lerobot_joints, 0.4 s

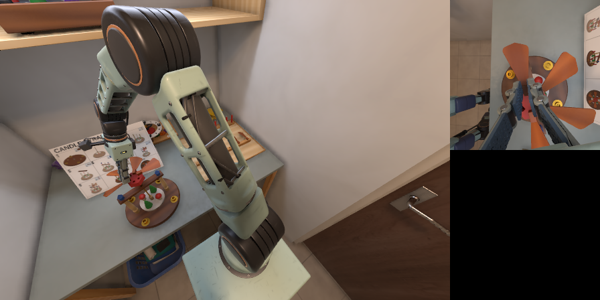R joints -11 30 12 99 17 52 -94, 467 264 271, -11 31 -94, 96 26 -3, 11. Torso joints 435. Base. Camera -13 93 789, 56 -35 -74, -53 -85 0
{"j1.pos": -11.3, "j2.pos": 29.9, "j3.pos": 12.0, "j4.pos": 99.2, "j5.pos": 17.3, "j6.pos": 52.2, "j7.pos": -93.9, "grip.pos": 8, "t1.pos": 434.9, "forward.pos": 0.0, "left.pos": 0.0, "turn_left.pos": 0.0}

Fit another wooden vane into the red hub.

{"j1.pos": -11.3, "j2.pos": 29.7, "j3.pos": 12.0, "j4.pos": 99.2, "j5.pos": 17.3, "j6.pos": 52.4, "j7.pos": -93.9, "grip.pos": 19, "t1.pos": 434.9, "forward.pos": 0.0, "left.pos": 0.0, "turn_left.pos": 0.0}
